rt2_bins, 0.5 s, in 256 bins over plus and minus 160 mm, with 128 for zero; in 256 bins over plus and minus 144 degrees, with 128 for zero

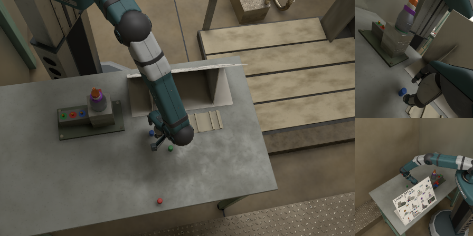R 452 -281 69, -10 -10 -99, -72 69 0, 23, tips 15 21 124, 15 73 125, 6 44 74. Base. Camera 605 -679 1296, -7 36 -93, 93 37 8

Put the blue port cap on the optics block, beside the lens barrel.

0 122 127 93 128 128 128 194 128 128 128 128 128 128 128 128 128 128 128 128
